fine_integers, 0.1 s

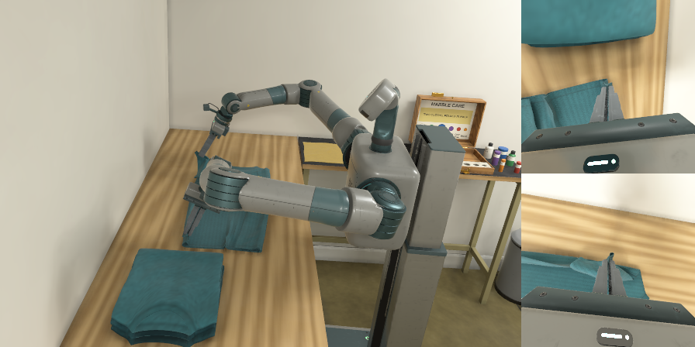R 686 -499 124, 45 2 -89, 5 -100 0, 4. L 647 3 57, 37 2 -93, 93 5 37, 4. Base. Camera 371 1413 977, 3 -90 -44, -100 -6 6
68632,-49897,12410,-30434,-836,-7302,423,64654,291,5674,19641,20705,3984,431,0,0,0

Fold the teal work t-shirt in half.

67632,-49931,12240,-30285,-943,-7551,625,64242,286,5655,19393,20640,4189,0,1,13,0
